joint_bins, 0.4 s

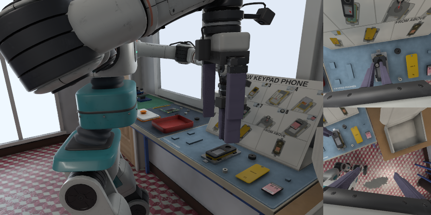R joints 118 89 -95 123 -76 109 -144, 312 -401 1033, 0 0 -100, 0 -100 0, 128. L joints 83 -1 -95 72 -95 84 -78, 458 -63 843, -1 0 -100, 47 -88 -1, 19. Torso joints 353. Base. Camera 172 -805 1187, 7 96 -28, 100 -8 -3

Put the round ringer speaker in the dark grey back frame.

128 128 128 128 128 128 128 255 126 120 127 113 127 126 121 30 128 128 128 128
